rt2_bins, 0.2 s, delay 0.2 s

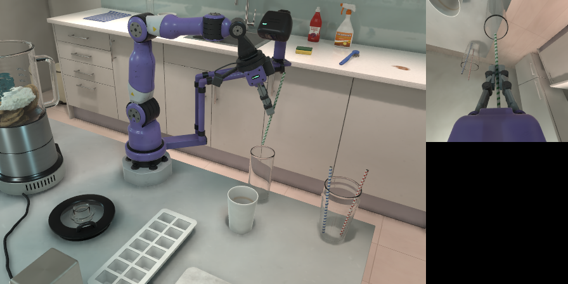R 203 287 275, 14 40 -91, -94 33 0, 5. Camera 964 -86 649, -83 25 -49, 28 96 2

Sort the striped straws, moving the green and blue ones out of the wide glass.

0 127 129 117 128 128 128 255
